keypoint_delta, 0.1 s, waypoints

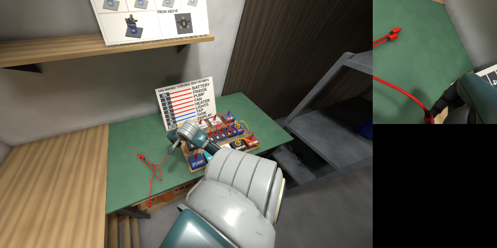R -53 603 367, 16 99 5, -79 10 60, 1, tips 15 35 124, 16 56 126, 7 46 62, -10 43 56, -22 42 51. Base. Head -54 49. Camera 1521, 0 76 65, 100 0 0

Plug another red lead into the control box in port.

R555487547445502453453500450t501512496i502487495m500499501r500500500l501499501 B500500500 E503500
